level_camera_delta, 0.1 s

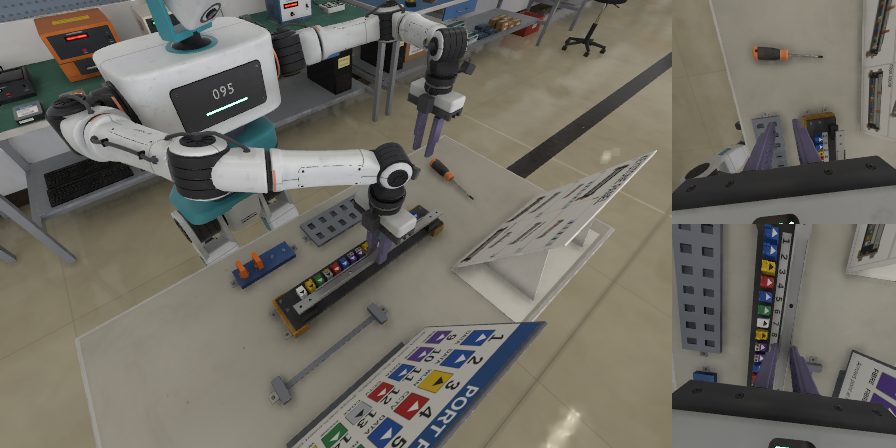R 87 583 404, -1 100 0, 61 0 -79, 22. L 232 497 692, 0 100 0, 61 0 -79, 32. Base. Camera 679, -1 76 65, 100 1 0

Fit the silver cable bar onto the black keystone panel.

R502508502500500499479 L500500500 B500500500
